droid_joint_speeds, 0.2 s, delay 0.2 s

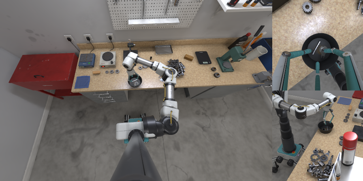R joints 86 19 -86 81 -100 98 39, 547 -12 92, 2 -14 -99, -93 -37 3, 54, tips 0 -33 200, 29 16 200, -30 17 199. Torso joints 416. Camera 43 -9 1015, 36 -2 -93, -7 -100 0

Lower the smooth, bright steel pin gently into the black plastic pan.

[0.04, 0.06, 0.09, 0.02, 0.09, 0.00, -0.03, 0.69, 0.000, 0.000, 0.000, 0.000, 0.000, 0.000, 0.000, 0.000, 0.000, 0.000]
